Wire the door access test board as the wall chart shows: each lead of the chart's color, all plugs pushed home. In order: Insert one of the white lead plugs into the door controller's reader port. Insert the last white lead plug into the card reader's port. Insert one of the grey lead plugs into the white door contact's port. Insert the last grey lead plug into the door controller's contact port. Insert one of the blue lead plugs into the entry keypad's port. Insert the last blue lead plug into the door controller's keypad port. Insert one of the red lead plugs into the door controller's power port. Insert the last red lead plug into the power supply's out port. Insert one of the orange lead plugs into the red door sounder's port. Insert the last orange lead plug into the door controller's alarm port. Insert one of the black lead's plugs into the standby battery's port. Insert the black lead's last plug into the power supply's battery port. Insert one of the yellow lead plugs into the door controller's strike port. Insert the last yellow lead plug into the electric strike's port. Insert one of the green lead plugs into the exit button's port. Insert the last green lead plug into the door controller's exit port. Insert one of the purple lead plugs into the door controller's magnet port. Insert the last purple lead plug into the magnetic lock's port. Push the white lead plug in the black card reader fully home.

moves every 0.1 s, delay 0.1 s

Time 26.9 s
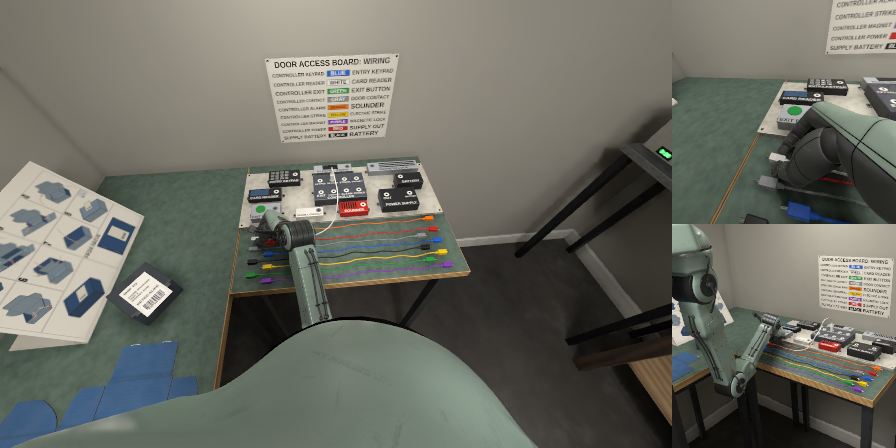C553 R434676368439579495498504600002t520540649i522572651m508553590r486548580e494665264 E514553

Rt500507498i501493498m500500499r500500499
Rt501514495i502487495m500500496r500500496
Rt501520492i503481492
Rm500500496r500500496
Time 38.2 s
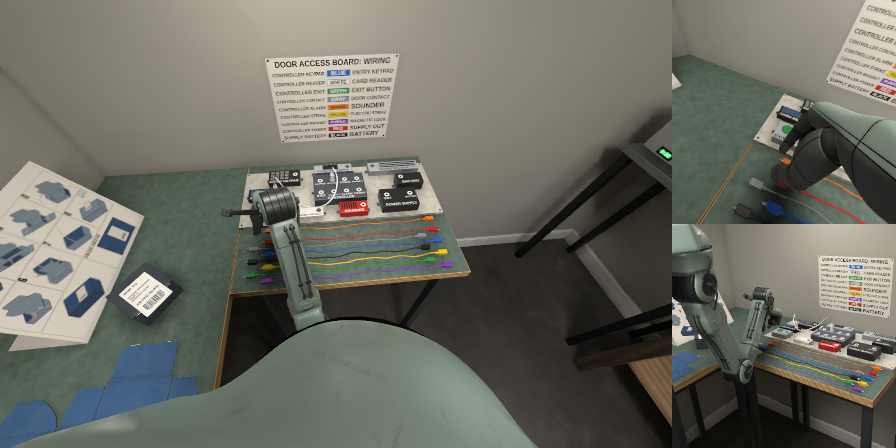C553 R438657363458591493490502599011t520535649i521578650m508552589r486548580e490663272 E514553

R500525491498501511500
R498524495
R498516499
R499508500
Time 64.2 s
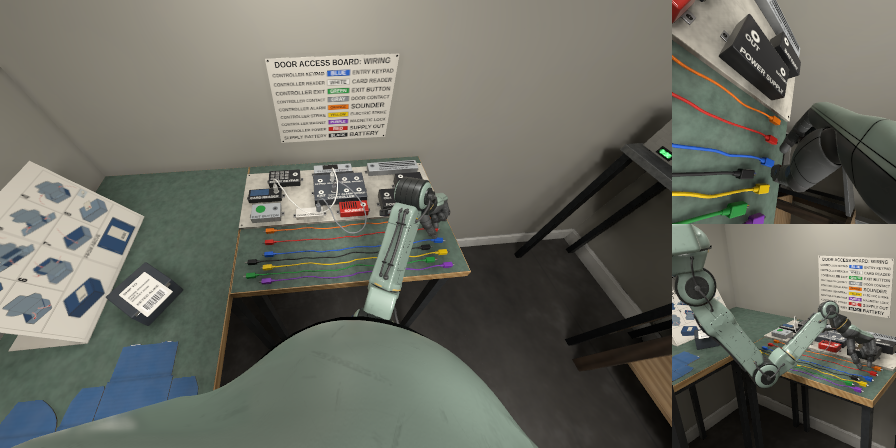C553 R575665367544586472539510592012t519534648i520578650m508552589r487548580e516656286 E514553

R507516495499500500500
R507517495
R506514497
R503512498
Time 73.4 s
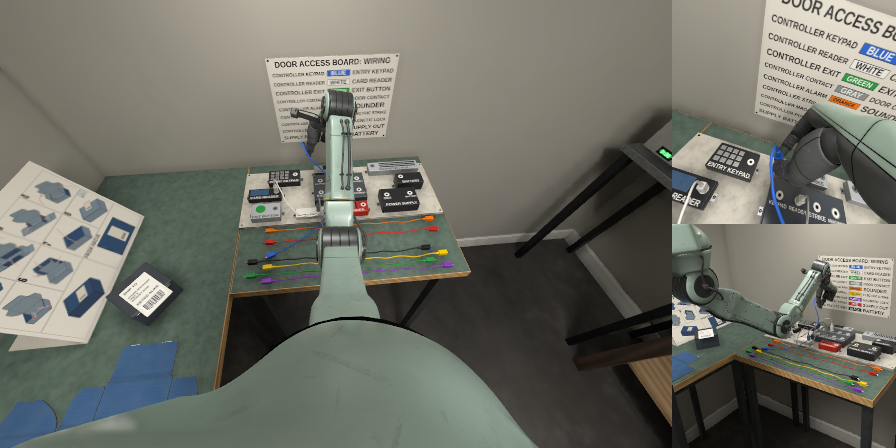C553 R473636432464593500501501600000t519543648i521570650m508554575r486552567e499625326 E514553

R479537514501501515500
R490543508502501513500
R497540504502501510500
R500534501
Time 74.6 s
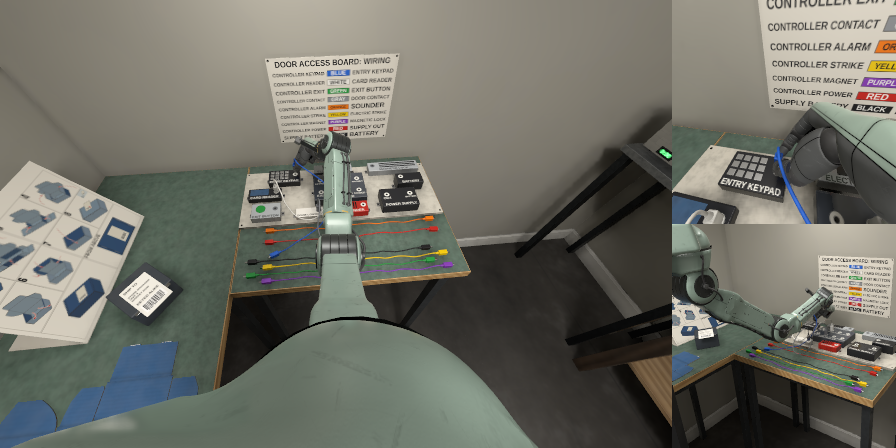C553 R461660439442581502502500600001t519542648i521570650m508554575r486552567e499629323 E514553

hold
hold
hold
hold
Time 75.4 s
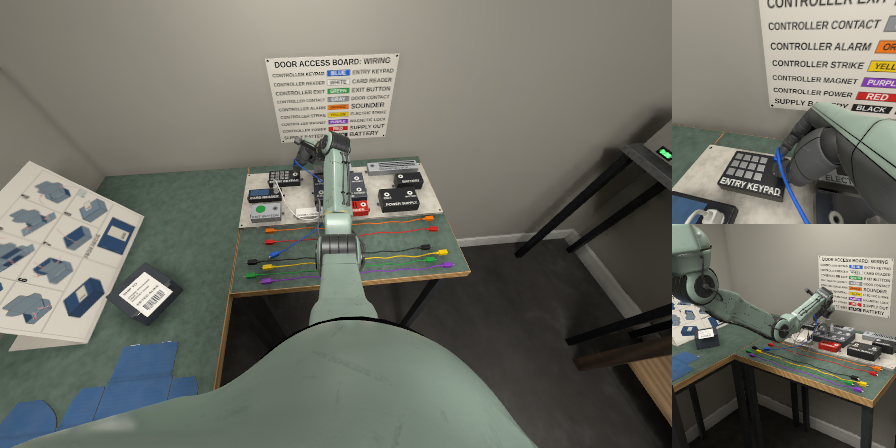C553 R461661439443582502502500600001t519541649i521570650m508554575r486552567e498629322 E514553

R500505499i502486495
R500505500
R500504500
R500504500t502517495i503483494
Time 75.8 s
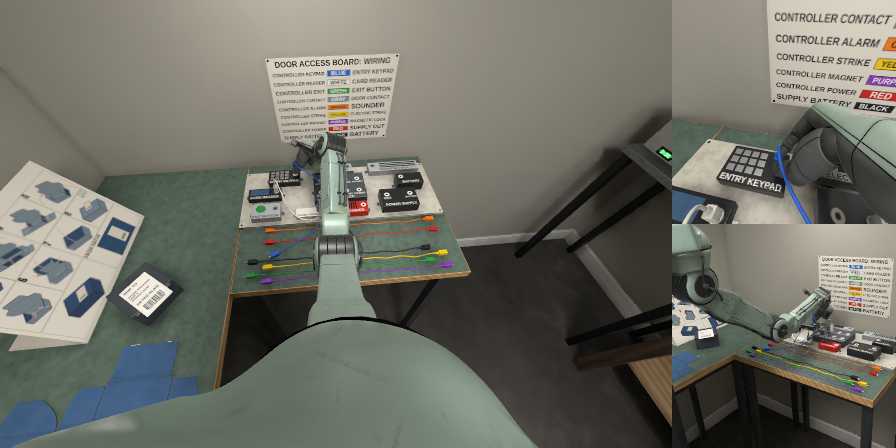C553 R461663438446584501502500600001t519542649i521569650m508554576r486552567e497629323 E514553

R499505500t502520493i503481492
R499505500t503523492i504478491
R499506500t503525491i505475490
R499507500t503528489i505473488
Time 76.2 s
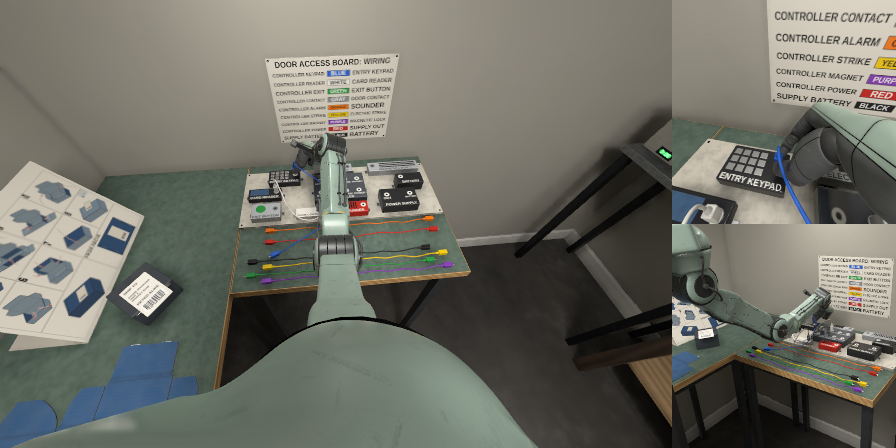C553 R461663438446584501502500600000t519542649i522569650m508554576r486552567e497629323 E514553

R499508500t503529488i505472487
R499510500
R498511500
R498512500
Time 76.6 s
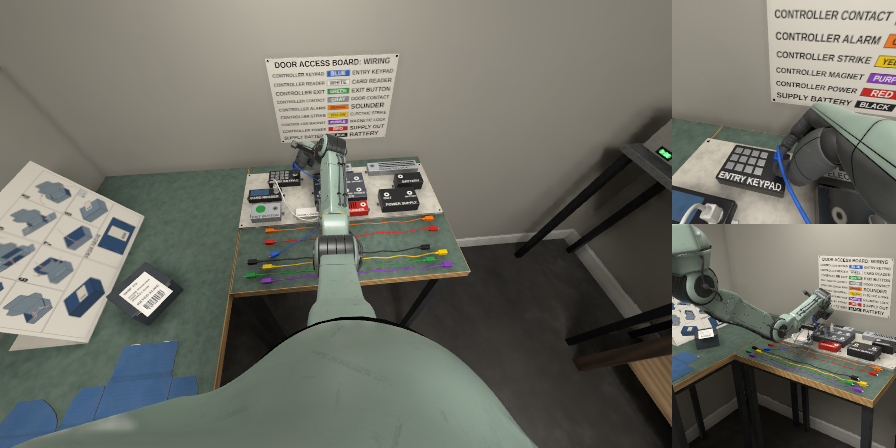C553 R460664439446584501502500600000t520543648i524569650m508554576r486552567e497629323 E514553

R497514500
hold
hold
hold
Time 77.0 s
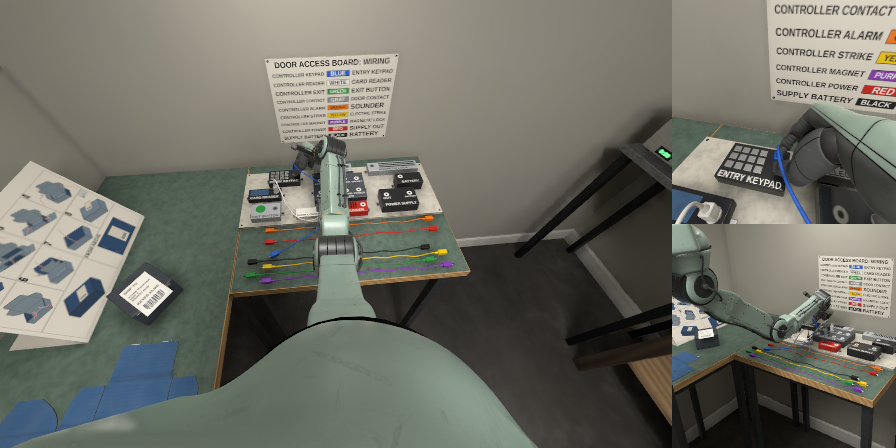C553 R460665439446584501502500600000t519543648i524569650m508554576r486552567e497630323 E514553

R499505501
R501502502t502520493i501480491m500500503r500499503
R501501502t501504498i499495497m500500507r500497507
Rt500493501i497508500m500497510r500499509
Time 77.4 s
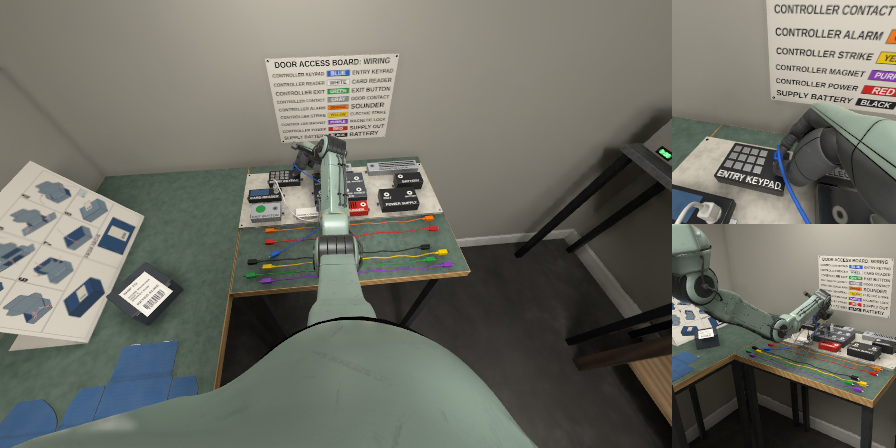C553 R461665439446584501502501600000t519542648i522569650m508554578r487551569e497629323 E514553

Rt501492500i498510500m500499505r500498510
Rt501492501i498510501m500500503
Rt500496500i499504500m500500503
R500498500t500499500m500500503
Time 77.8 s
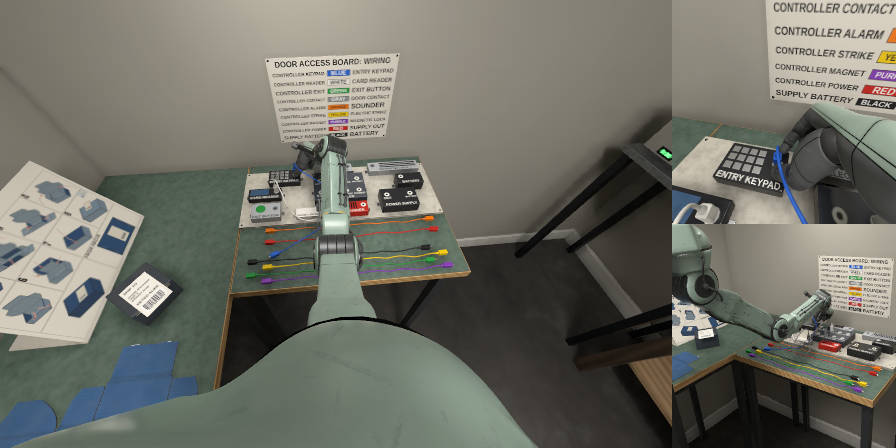C553 R461665439446584501502501600012t519534649i520579650m508552585r487548580e497629322 E514553

R505490500t500501500i500499500m500500503
R512481500m500501502
R517470499500499500500
R518463496499497501500
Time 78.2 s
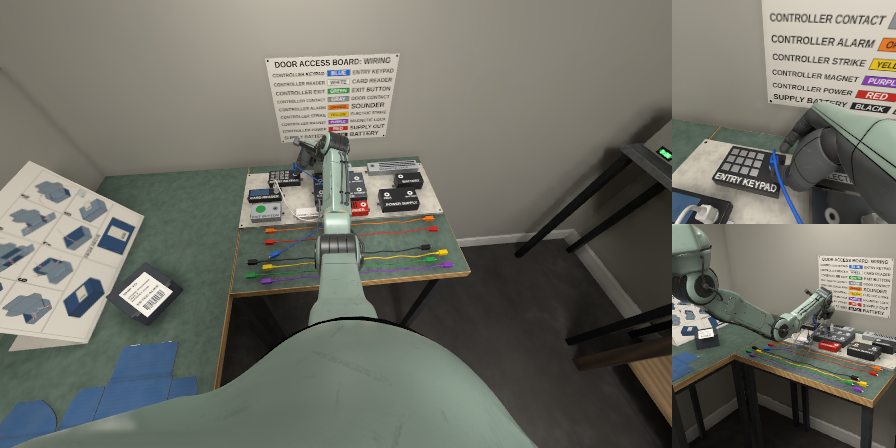C553 R464659438446584501502500600012t519534649i520578650m508552589r487548580e500628323 E514553

R512460487499494502500
R505463477498492502500
R497477464498491503500
R493494454498491503500
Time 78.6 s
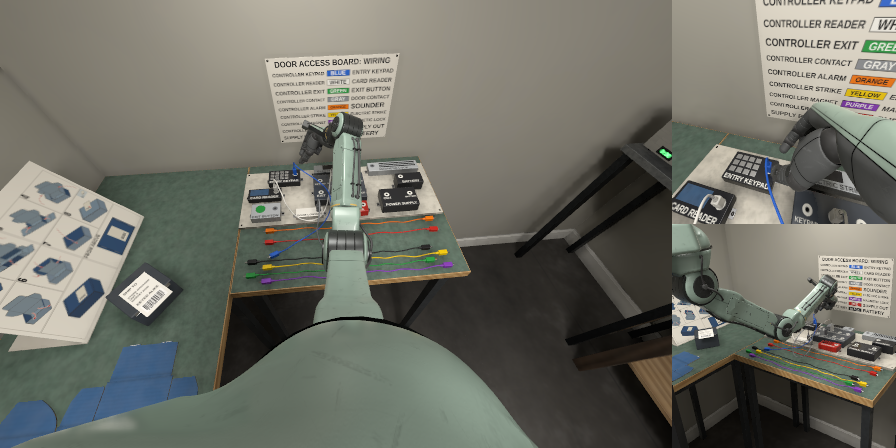C553 R468643431444583496494501600012t519535649i520578650m508553589r487548580e503629322 E514553

R492506449498491503500
R492509449498491503500
R492510449498491503500
R491510449497490503500
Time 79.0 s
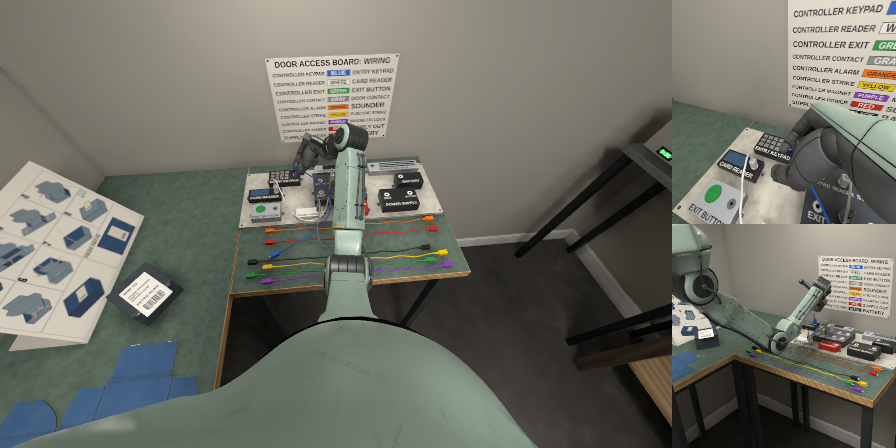C553 R465644411442581489483502599012t519535649i520578650m508553589r487548580e503640313 E514553

R491511449497490503500
R491511449498491503500
R491511449498491503500
R492511449497490503500
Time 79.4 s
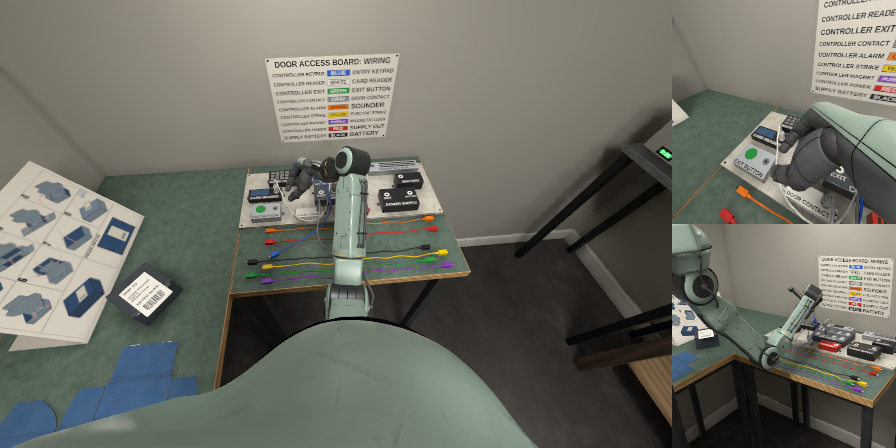C553 R461649386441578479469502595012t519535649i520578650m508553589r487548580e503653296 E514553

R492513449497490503500
R492517452498491503500
R492526461498491503500
R493534472498492503500
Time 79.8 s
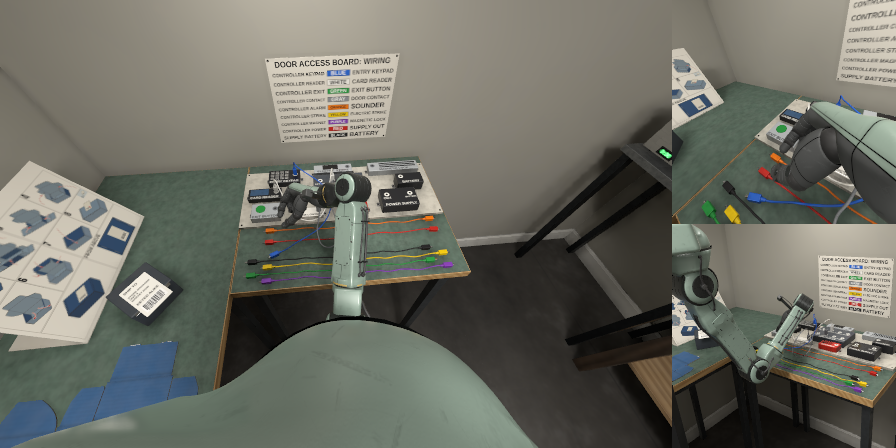C553 R457655364442575470457503590012t519535649i520578650m508553589r487548580e502660281 E514553

R495534484498495502500
R496527493
R497517497
R498508498
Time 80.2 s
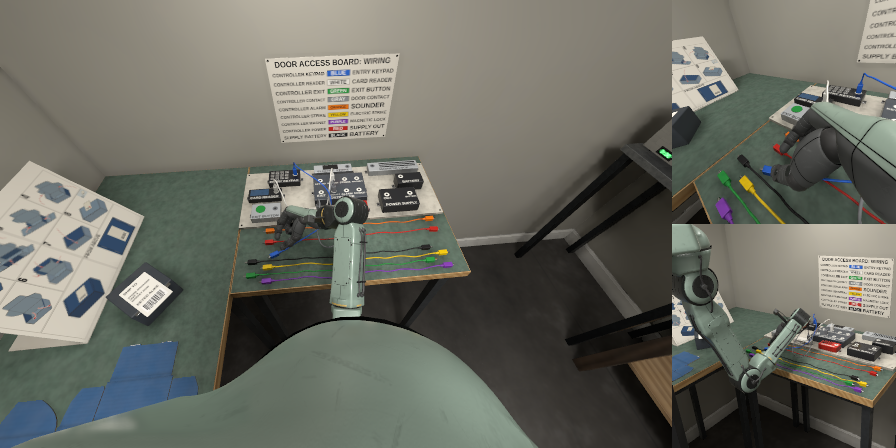C553 R455667358442573465452503588012t519535649i520578650m508553589r487548580e501662275 E514553

hold
hold
hold
R496507496t500501500i500498500
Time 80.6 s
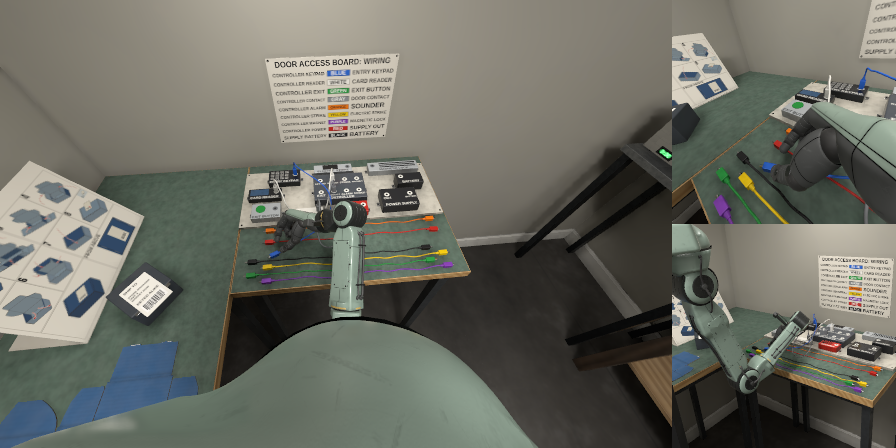C553 R455669358442573465452504588012t519535649i520578650m508553589r487548580e501662274 E514553

R491513493500499500500t501505499i501494499m500500499r500500498
R491514493t500501500i500499500m499500500r500500499
R494513495r500500501
R496511497m500500501r500500501
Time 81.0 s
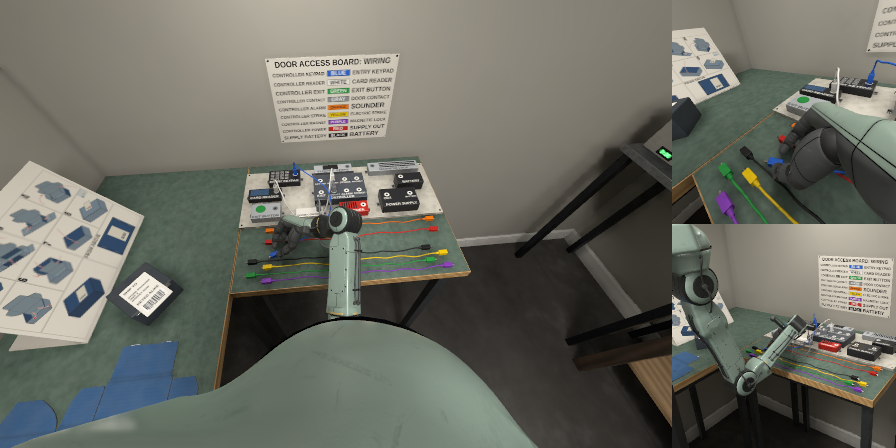C553 R452675355442573464451504587008t520537648i521576650m508553589r487548579e500664270 E514553

R498509498i500501500
hold
hold
hold
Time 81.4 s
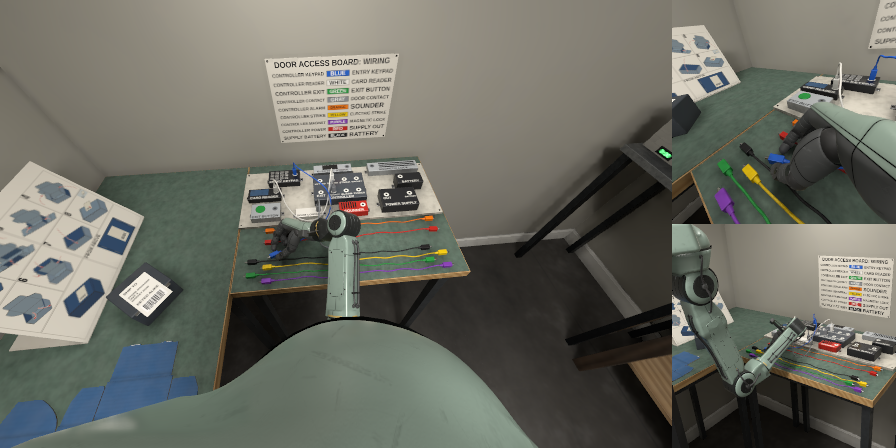C553 R451676355442573464451503587009t521536648i521577650m508553590r487548580e500664269 E514553

Rt499503500i500497500
Rt499504500i500496500
R498505499i500495500
Rt499500500i501494500
Ri501495500
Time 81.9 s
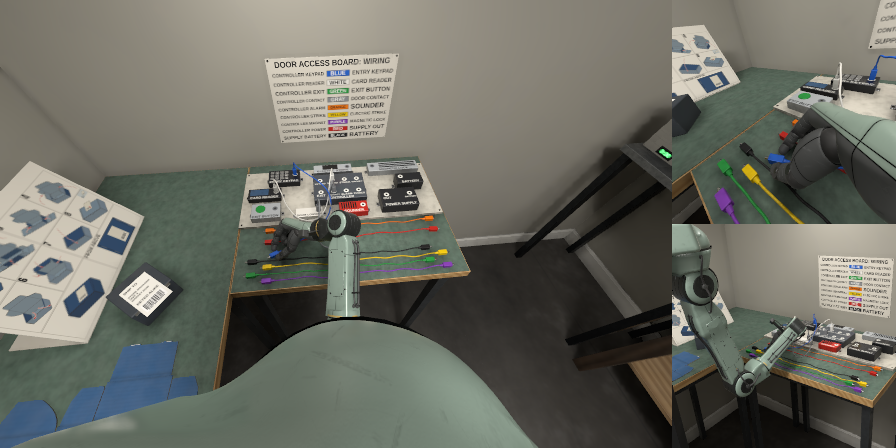C553 R451676355442573464451503587007t521537649i521574650m508553590r487548580e500664270 E514553

Ri500494500
Ri500494500
Ri500494500
Ri501492499
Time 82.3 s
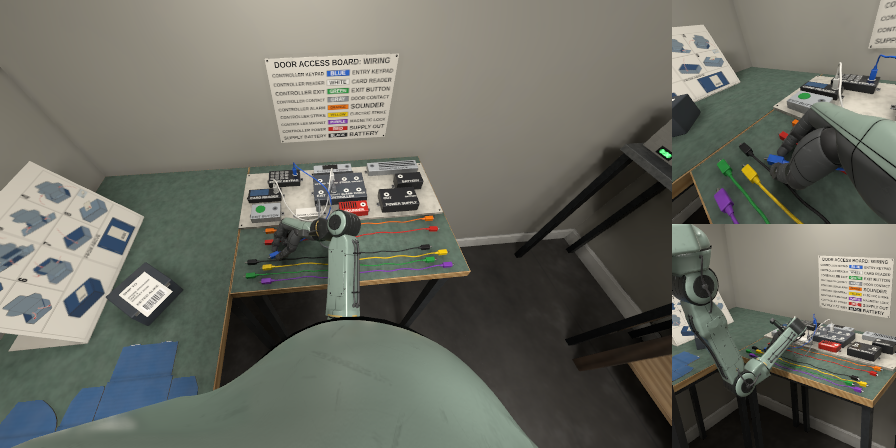C553 R451676355442573464451503587006t521536649i522569651m508553590r487548580e500664270 E514553

Rt499502500i501495499
Rt499510498i502489497m500500498r500500499
Rt500517496i503483494m500499496r500500496
Rt501523493i504478491
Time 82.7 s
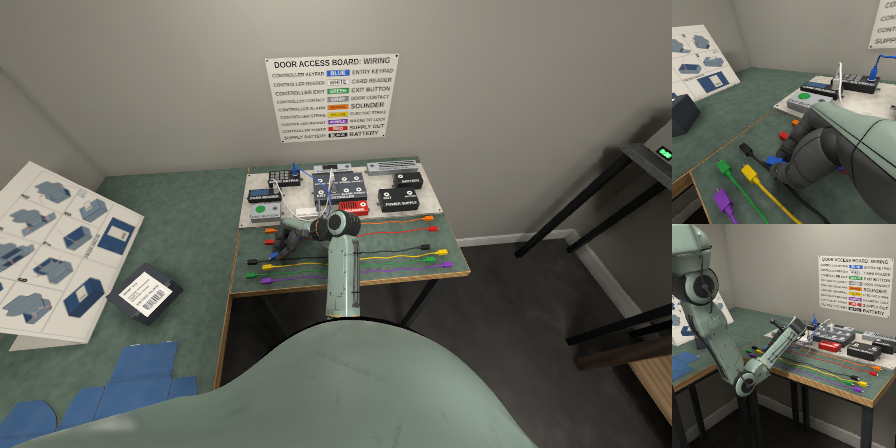C553 R451676355442573464451504587003t521536649i522564651m508553589r487548579e500664270 E514553

Rt500523493m500500496r500500496
Rm500500496r500500497
Rm500500496r500500497
Rm500500496r500500497
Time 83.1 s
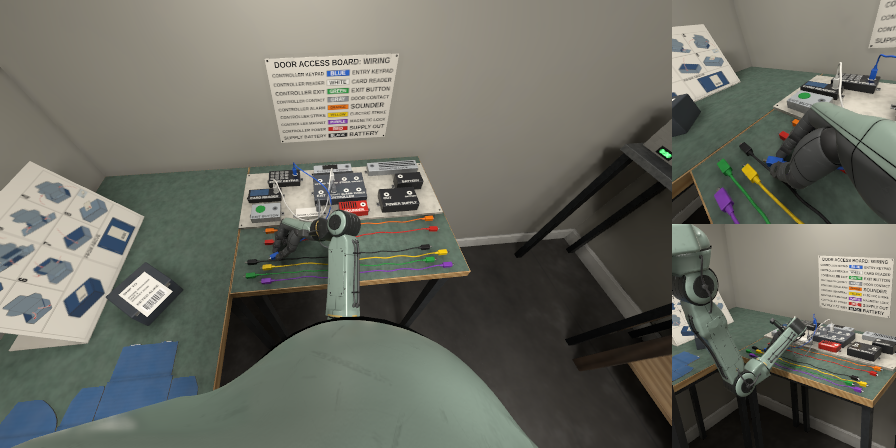C553 R451676355442573464451504587002t521537649i522564651m508552584r487548575e500664270 E514553

Rm500500496r500501497
hold
Rm500500497r500501497
R498501499
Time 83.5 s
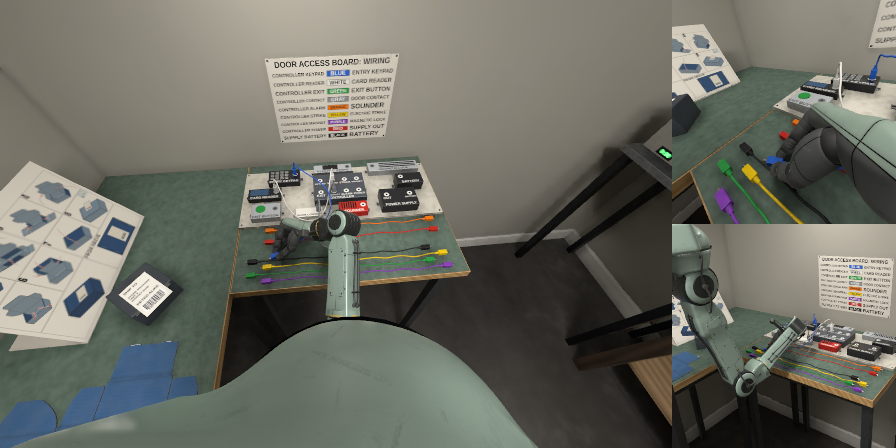C553 R451676355442573464451504587002t521537649i522564651m508552579r487549571e500664270 E514553

R498495499m500501498r500501497
R498490499
R499486500500500500500t501519495i503481493m500502498r500502499
R500488500t501513497i502487496r500502499
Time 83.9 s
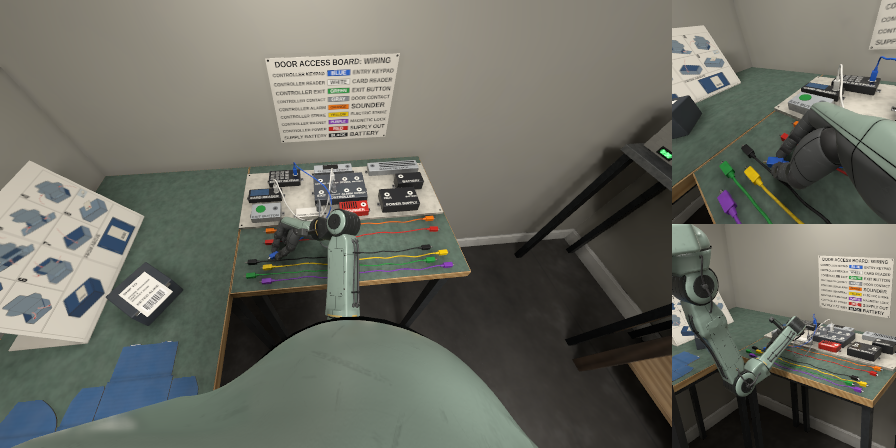C553 R451673354442574464451504587002t519537649i522564651m508553577r487550568e500664270 E514553

R500494500t501511497i502489496
R500498500
hold
Rt502515497i501492498
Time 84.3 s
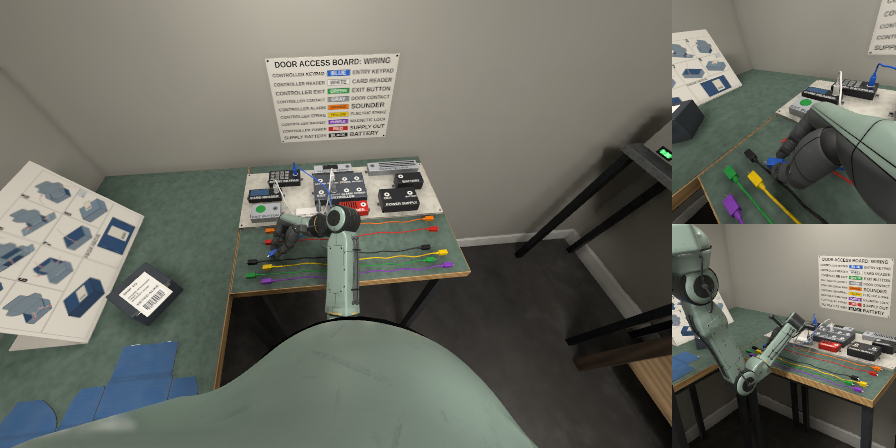C553 R451671354443574464451504587004t519535649i523562650m508555575r487552567e500663271 E514553

hold
hold
R500486501
R501471502501500498500
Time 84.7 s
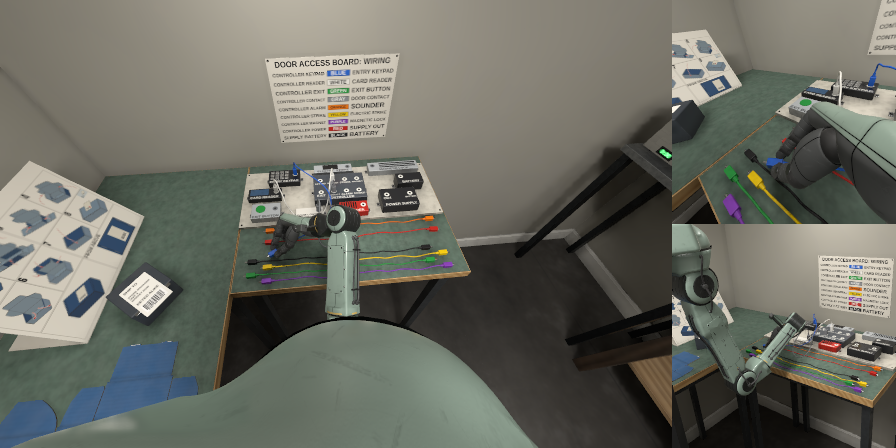C553 R451671354442573464451504587004t519536650i522563651m508555575r487552567e500663271 E514553

R503468508505500493500t502515496i502490497
R505473516508500487500t502517495i502488496
R507481523509500485500t503519495i503486495
R509487528510500485500t503519494i503483494
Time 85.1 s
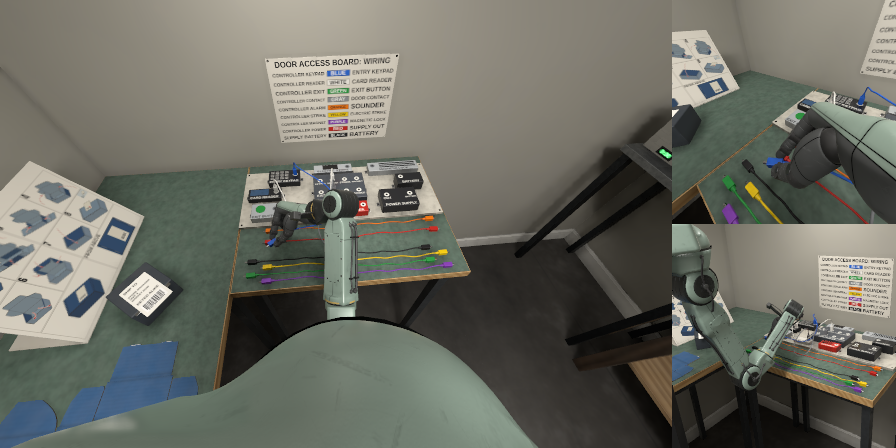C553 R453658360453583471452503588003t519537649i522565651m508555575r487552567e499659283 E514553

R510491530510500485500t503520494i503479492
R511493531510500484500t503521493i502477491
R511493531511501484500
R510494530511501484500
